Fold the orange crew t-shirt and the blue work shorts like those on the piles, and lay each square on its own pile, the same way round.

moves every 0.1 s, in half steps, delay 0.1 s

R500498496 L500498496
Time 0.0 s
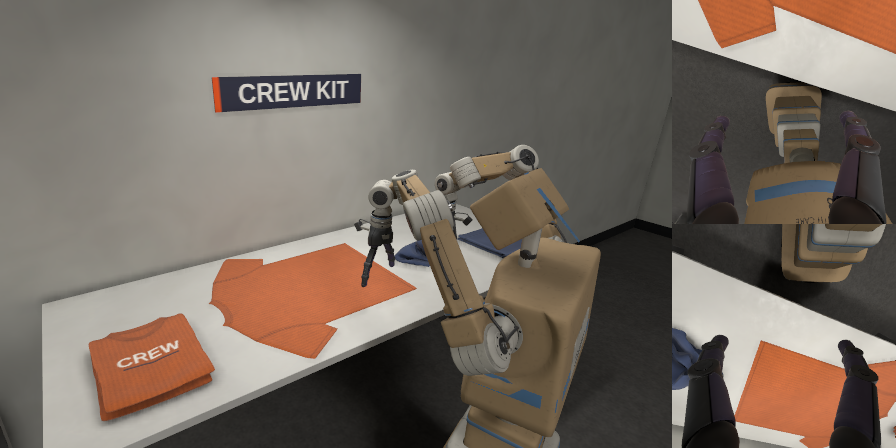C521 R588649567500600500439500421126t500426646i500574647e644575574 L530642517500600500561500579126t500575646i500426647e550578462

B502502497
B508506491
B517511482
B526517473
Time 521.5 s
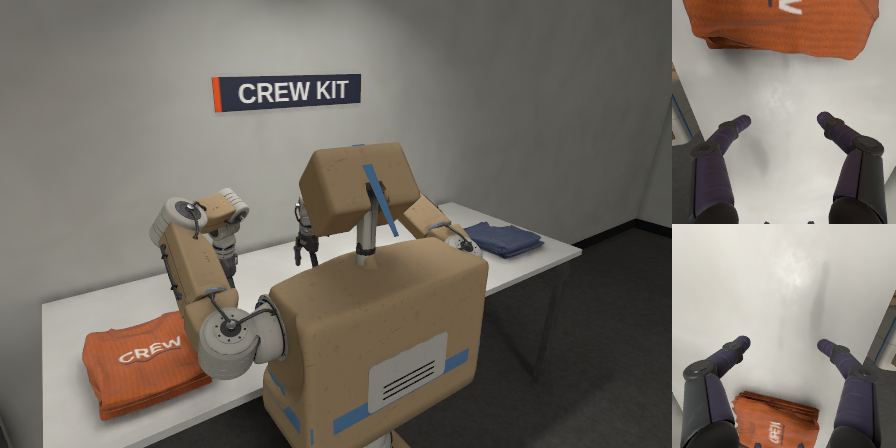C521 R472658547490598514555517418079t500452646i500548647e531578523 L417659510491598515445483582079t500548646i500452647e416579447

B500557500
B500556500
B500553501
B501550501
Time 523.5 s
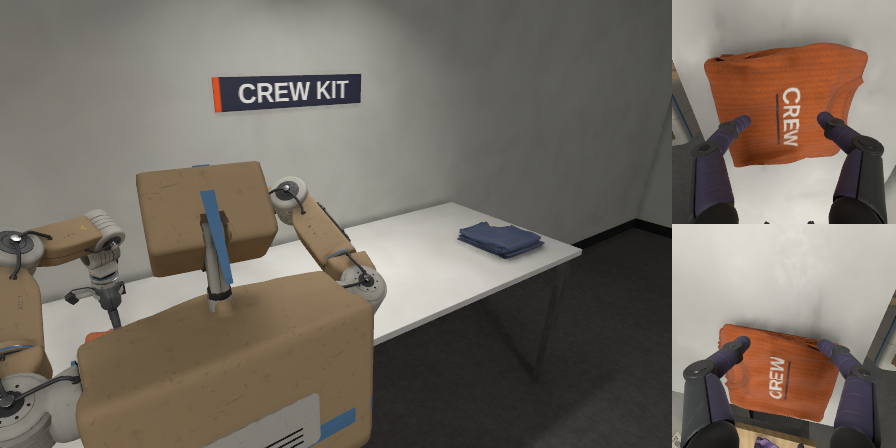C521 R415658509490598514555517418079t500452646i500548647e474578486 L360659472491598515445483581079t500548646i500452647e359579409

hold
hold
B504499500
B511496499
B520493499
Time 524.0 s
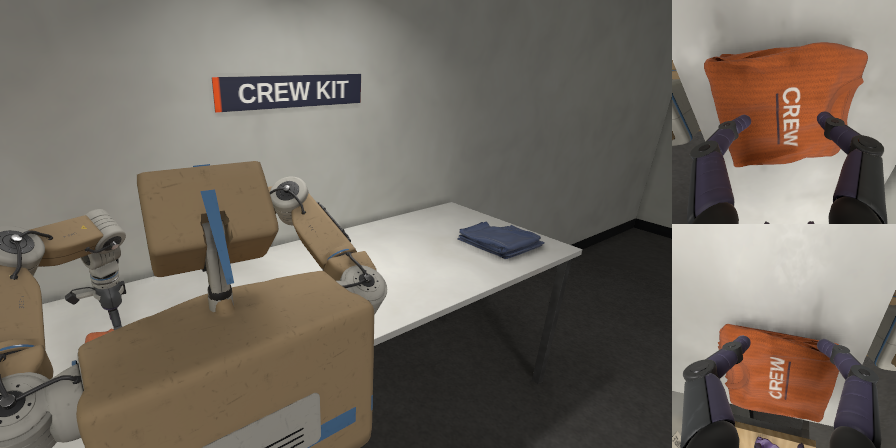C521 R415658510490598515555518418079t500452646i500548647e474578486 L360659473490598515445482581079t500548646i500452647e359579410

B527490499
B534488498
B536487498
B537487498
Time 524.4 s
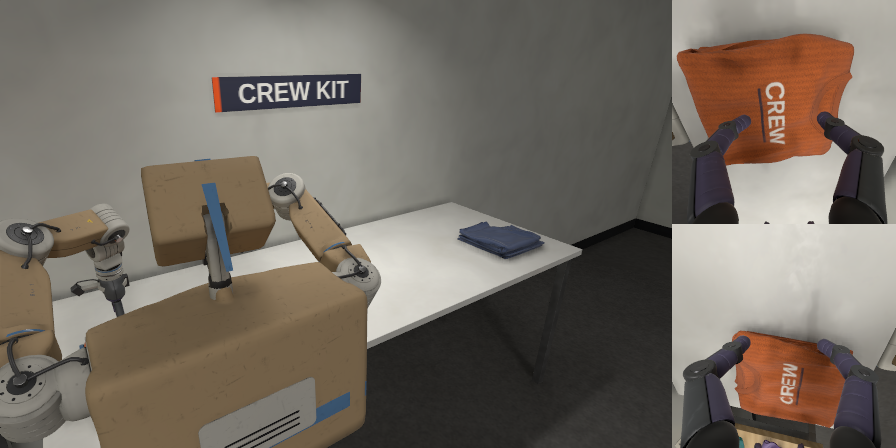C521 R412658521490598514555517418079t500452646i500548647e471578497 L358659484491598515445483582079t500548646i500452647e357579421

B535488498
B531489498
B525491499
B517494499
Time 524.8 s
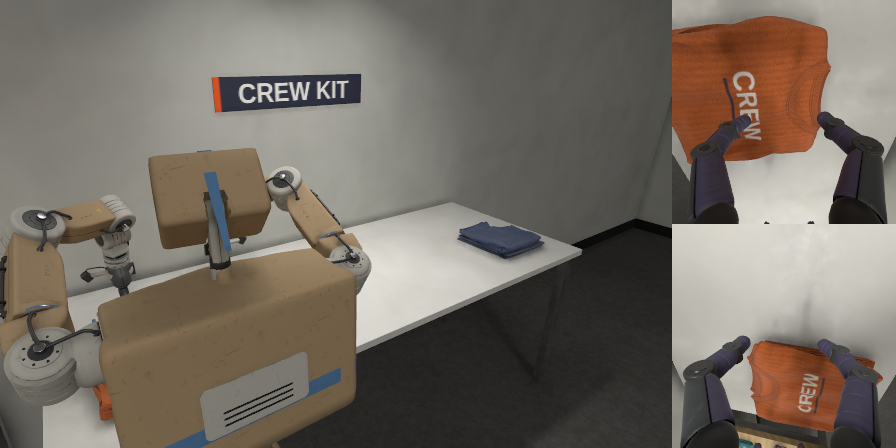C521 R410658536490599514554517418079t500452646i500548647e469578511 L354659499491598515445483582079t500548646i500452647e353579436

hold
hold
hold
hold
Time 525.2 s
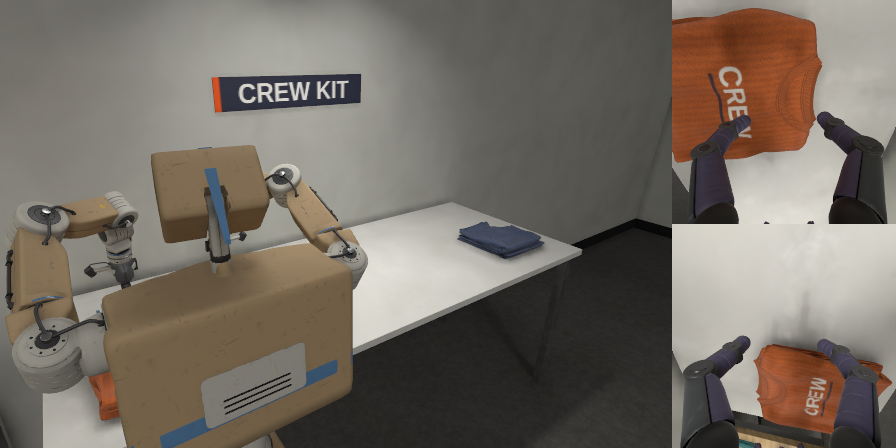C521 R409658540490598514554517418079t500452646i500548647e468578516 L354659504491598515446482582079t500548646i500452647e352578440

hold
hold
hold
hold
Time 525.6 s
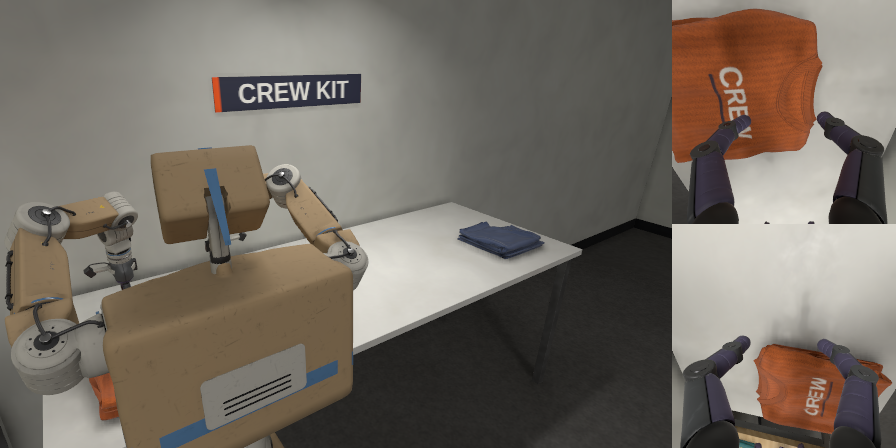C521 R409658540490598514554517418079t500452646i500548647e467578515 L354659504491598515446483582079t500548646i500452647e352579440

hold
hold
hold
R498498498t500511500i500488500 L491498489t500495500i500510500
R493498495498500502500 L480498480500500498500
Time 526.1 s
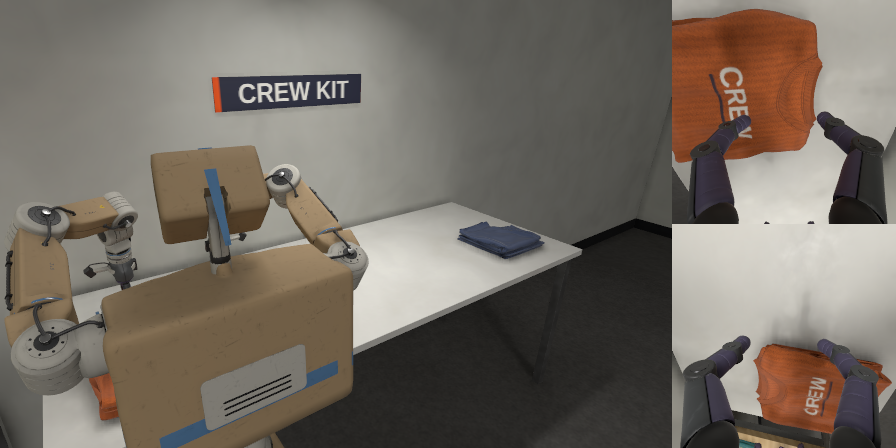C521 R409658540490598515554517418079t500452646i500548647e468578515 L354659504491598515446483582079t500548646i500452647e352579440

R487498494t500510500i500488500 L468498468498500496500i500504500
R485500494496500502500t500502500i500496500 L460500461499500494500t500496500i500504500
R485502494496500502500t500512498i500482497 L457502459499500494500t500496500
R485504494496500502500t500504499i500494499 L456504461497500494500t500496500
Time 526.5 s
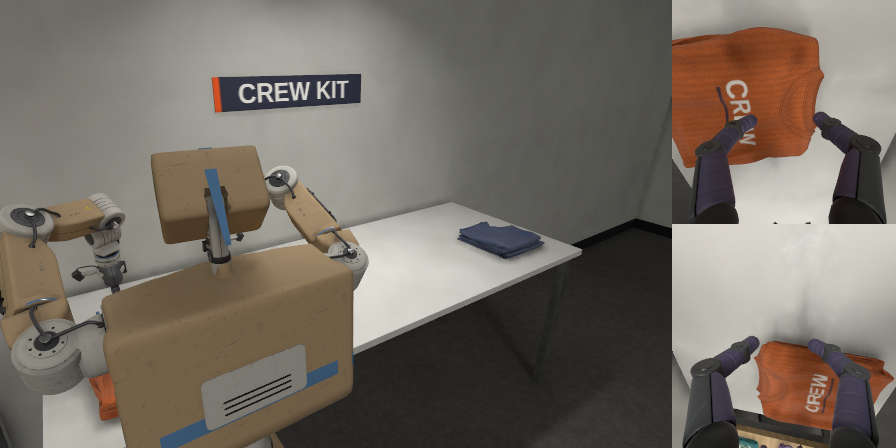C521 R406658540490599513554516417057t500463646i500536647e465579514 L348659498493599514445484582066t500542646i500460647e345579435

R483506494496500502500t500514497i500480495 L456506461496502496500t500495499i500509499
R484506496496500502500t500497501i500506501 L457508459496502496500t500499500i500501500
R484510496494498501500 L457508459499500494500i500499500
R484512496494500501500 L456510461497500492500t500501500
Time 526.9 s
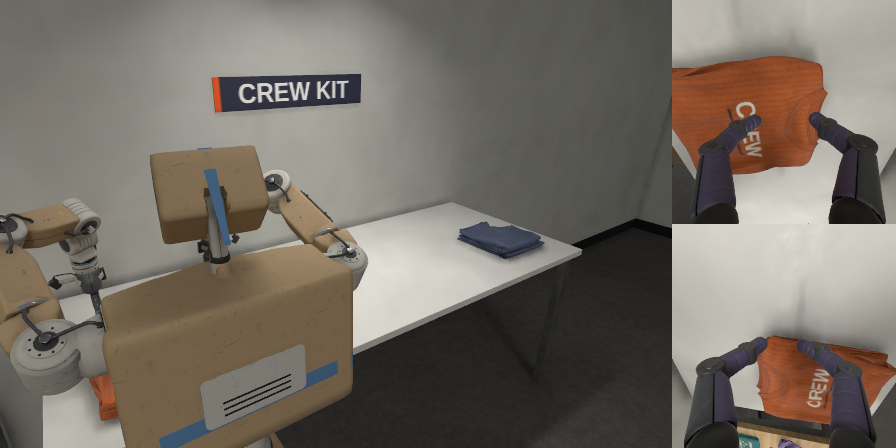C521 R402660539489599509554514417032t500473644i500522644e461581513 L338661491497599513445488583055t500537646i500466647e338579428

R485514494494500503500 L460514463497500494500
R487518494496500504500 L460516463497500494500
R488524497494500503500 L460520463497500492500
R489528495492500503500 L464524466497500492500
